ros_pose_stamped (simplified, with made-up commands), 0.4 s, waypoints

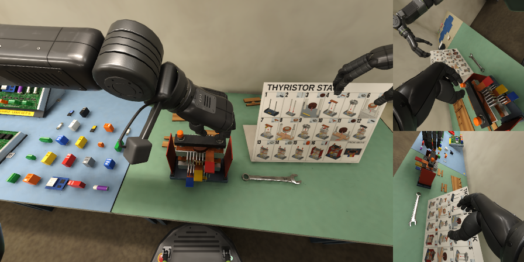R 408 -400 319, 0 0 -100, 50 87 0, 70, tips 15 4 124, 21 89 125, 4 89 126, -12 89 122, -27 91 108. L 322 -35 275, 31 -5 -95, 11 99 -2, 17, tips 15 -31 124, 21 -63 125, 4 -63 126, -13 -63 121, -27 -66 109. Base. Head 0 48. Camera 104 -2 562, 62 0 -79, 0 -100 0
right_pose: {position: {x: 0.4078, y: -0.4003, z: 0.3188}, orientation: {x: 0.257, y: 0.966, z: 0.001, w: 0.001}}
right_gripper: {position: 0.0698}
right_thumb: {thumb_x: 0.0150, thumb_y: 0.0043, thumb_z: 0.1243}
right_index: {index_x: 0.0210, index_y: 0.0891, index_z: 0.1254}
right_middle: {middle_x: 0.0040, middle_y: 0.0891, middle_z: 0.1256}
right_ring: {ring_x: -0.0124, ring_y: 0.0895, ring_z: 0.1217}
right_little: {little_x: -0.0275, little_y: 0.0913, little_z: 0.1085}
left_pose: {position: {x: 0.3217, y: -0.0353, z: 0.2754}, orientation: {x: 0.052, y: 0.986, z: -0.018, w: 0.161}}
left_gripper: {position: 0.0172}
left_thumb: {thumb_x: 0.0146, thumb_y: -0.0308, thumb_z: 0.1243}
left_index: {index_x: 0.0211, index_y: -0.0628, index_z: 0.1252}
left_middle: {middle_x: 0.0039, middle_y: -0.0631, middle_z: 0.1256}
left_ring: {ring_x: -0.0127, ring_y: -0.0635, ring_z: 0.1214}
left_little: {little_x: -0.0275, little_y: -0.0656, little_z: 0.1094}
base: {forward: 0.0000, left: 0.0000, turn_left: 0.000}
head: {pan: 0.000, tilt: 0.837}

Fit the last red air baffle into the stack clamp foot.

right_pose: {position: {x: 0.4074, y: -0.4007, z: 0.3184}, orientation: {x: 0.257, y: 0.966, z: 0.001, w: 0.000}}
right_gripper: {position: 0.0696}
right_thumb: {thumb_x: 0.0150, thumb_y: 0.0044, thumb_z: 0.1244}
right_index: {index_x: 0.0209, index_y: 0.0895, index_z: 0.1253}
right_middle: {middle_x: 0.0041, middle_y: 0.0889, middle_z: 0.1256}
right_ring: {ring_x: -0.0124, ring_y: 0.0897, ring_z: 0.1217}
right_little: {little_x: -0.0274, little_y: 0.0914, little_z: 0.1084}
left_pose: {position: {x: 0.3421, y: 0.0719, z: 0.2854}, orientation: {x: -0.026, y: 0.992, z: -0.011, w: 0.122}}
left_gripper: {position: 0.0644}
left_thumb: {thumb_x: 0.0146, thumb_y: -0.0042, thumb_z: 0.1244}
left_index: {index_x: 0.0211, index_y: -0.0891, index_z: 0.1253}
left_middle: {middle_x: 0.0039, middle_y: -0.0874, middle_z: 0.1259}
left_ring: {ring_x: -0.0128, ring_y: -0.0902, ring_z: 0.1215}
left_little: {little_x: -0.0266, little_y: -0.0891, little_z: 0.1095}
base: {forward: 0.0001, left: 0.0000, turn_left: 0.000}
head: {pan: 0.002, tilt: 0.837}
